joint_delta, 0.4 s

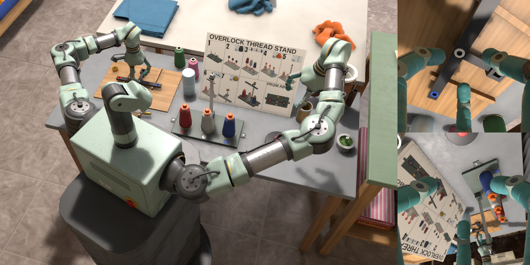R joints 111 43 -98 63 -105 122 20, 569 -311 304, -5 29 -96, -78 59 22, 67, tips 0 -41 147, 36 21 147, -36 21 147. L joints 76 59 -80 87 -131 106 73, 512 408 68, 0 0 -100, 21 98 0, 47, tips 0 32 147, 27 -16 146, -28 -16 146. Torso joints 286. Base. Camera -373 -507 1321, 49 32 -81, 54 -84 -1

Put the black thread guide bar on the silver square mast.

Rt500500500i500500500m500500500 L492498501498500492504495t500495500i497502500m503502500 B500500500
